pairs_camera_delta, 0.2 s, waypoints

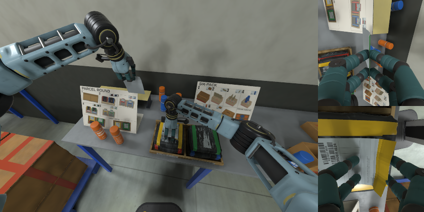R 62 165 624, -2 82 57, -15 56 -81, 48, tips 19 -27 131, 19 37 129, -19 29 131, -19 -27 131. L -136 -139 498, 8 28 96, 14 -95 27, 0, tips 19 3 130, 19 -8 131, -19 -8 131, -19 3 130. Base. Head 0 44. Camera 1529, 0 -72 -70

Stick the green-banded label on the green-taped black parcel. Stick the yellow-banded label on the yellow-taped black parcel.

R: position x=+0 y=+6 z=+6 rotation rx=-0.7 ry=+0.0 rz=+0.1 grip=-5 thumb thumb_x=+0 thumb_y=+0 thumb_z=+1 index index_x=+0 index_y=-7 index_z=+2 middle middle_x=+0 middle_y=-5 middle_z=+0 ring ring_x=+0 ring_y=-1 ring_z=+0 | L: position x=+0 y=+0 z=+0 thumb thumb_x=+0 thumb_y=-11 thumb_z=-6 index index_x=+0 index_y=+18 index_z=-10 middle middle_x=+0 middle_y=+16 middle_z=-8 ring ring_x=+0 ring_y=-18 ring_z=-11 | base forward=+0 left=+0 turn_left=+0.0
